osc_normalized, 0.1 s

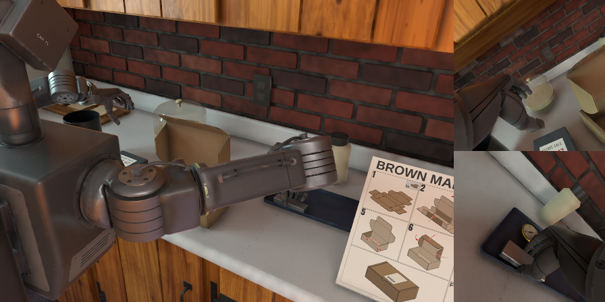R 634 -298 925, 0 0 -100, 96 -28 0, 22, tips 12 16 105, 18 50 105, 4 52 106, -10 53 102, -23 46 92. L 538 199 1145, 35 -23 -91, -93 6 -37, 54, tips 12 -6 105, 18 -72 106, 3 -73 106, -10 -73 102, -23 -75 91. Base. Camera -331 -542 1589, 81 38 -46, 42 -91 0

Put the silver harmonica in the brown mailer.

[0.000, -0.002, 0.083, 0.000, 0.000, 0.000, 0.81, 0.000, 0.000, 0.000, 0.000, 0.000, 0.000, 0.000, 0.000, 0.000, 0.000, 0.000, 0.000, 0.000, 0.000, 0.000, 0.000, 0.000, 0.000, 0.000, 0.000, 0.000, -0.33, 0.000, 0.000, 0.000, 0.000, 0.000, 0.000, 0.000, 0.000, 0.000, 0.000, 0.000, 0.000, 0.000, 0.000, 0.000, 0.000, 0.000, 0.000]
